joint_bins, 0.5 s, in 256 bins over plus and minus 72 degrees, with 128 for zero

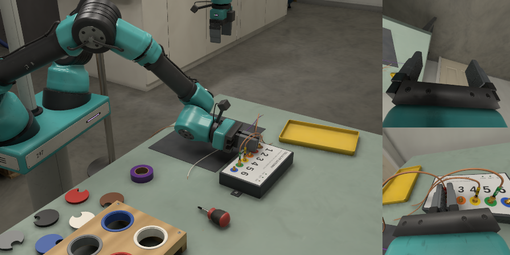R joints -18 62 87 24 -54 147, 826 -32 61, 99 2 -12, 2 -100 0, 7. L joints 8 17 105 -24 57 5, 535 441 201, 0 0 -100, 0 100 0, 94. Camera 1146 -1067 684, -39 79 -47, 90 43 -2

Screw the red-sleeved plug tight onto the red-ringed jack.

120 144 88 196 95 89 60 128 128 128 128 128 128 255
